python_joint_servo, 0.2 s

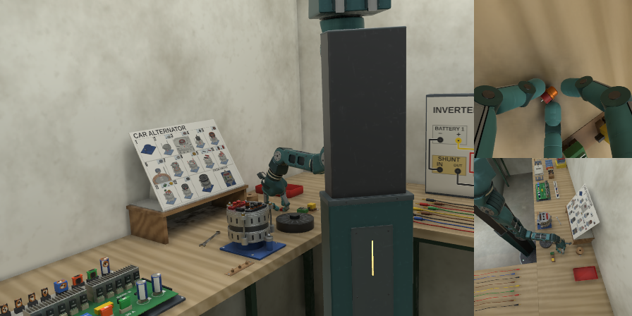R joints -31 0 92 11 -60 113, 431 160 20, 40 -27 -88, -10 -96 24, 21, tips 0 -19 152, 16 9 152, -16 9 152. Torso joints 823. Base. Camera -1363 409 552, 98 -5 -18, -6 -100 -6
arm.servo_j([-0.546, -0.008, 1.614, 0.189, -1.043, 1.969])
arm.gripper.move(0.021)
arm.move_thumb(0.000, -0.019, 0.152)
arm.move_index(0.016, 0.009, 0.152)
arm.move_middle(-0.016, 0.009, 0.152)
torso.move(0.823)
base.move(0.000, 0.000, 0.000)

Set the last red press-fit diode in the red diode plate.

arm.servo_j([-0.657, -0.047, 1.600, -0.025, -0.915, 2.088])
arm.gripper.move(0.022)
arm.move_index(0.017, 0.009, 0.152)
arm.move_middle(-0.017, 0.009, 0.152)
